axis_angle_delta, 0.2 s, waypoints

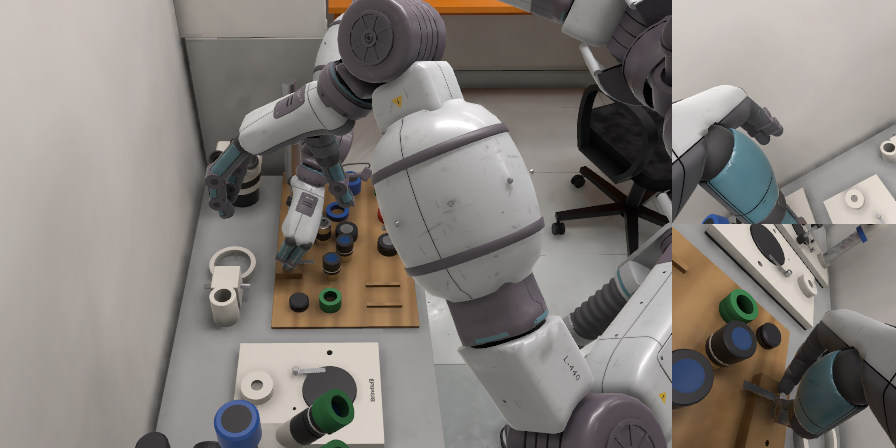R 707 -46 896, 34 -6 -94, 21 98 1, 0, tips 21 47 152, 24 75 153, 9 54 86. L 675 267 1347, 0 0 -100, -100 0 0, 119, tips 22 14 152, 30 -130 154, 6 -130 154. Base. Camera 618 868 1893, 0 -71 -70, -100 1 0

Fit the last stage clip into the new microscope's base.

right position: 0.0 0.1 0.2; thumb: 0.1 0.8 -0.2; index: 0.0 -0.4 -0.1; middle: 0.0 0.0 -0.4
left position: 0.0 0.0 0.0
base: 0.0 0.0 0.0
